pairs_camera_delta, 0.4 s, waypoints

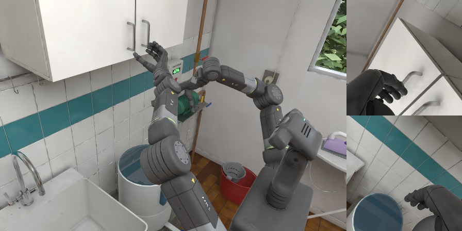R 35 -45 1069, -10 85 52, -81 -37 45, 96, tips 15 -12 123, 21 106 124, 4 106 125, -13 107 122, -28 104 102. L -117 -242 939, -76 -62 19, -54 44 -72, 61, tips 15 -9 125, 21 -85 126, 4 -85 125, -12 -86 122, -27 -86 110. Camera 1905, 10 -85 -52

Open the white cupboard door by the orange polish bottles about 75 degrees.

R: position x=+0 y=+0 z=+0 rotation rx=+0.1 ry=+0.0 rz=+0.0 | L: position x=+7 y=-9 z=+7 rotation rx=-0.8 ry=-0.6 rz=+4.3 grip=+1 thumb thumb_x=+0 thumb_y=+0 thumb_z=+0 middle middle_x=+0 middle_y=+0 middle_z=+0 ring ring_x=+0 ring_y=+0 ring_z=+0 little little_x=+1 little_y=+3 little_z=+1
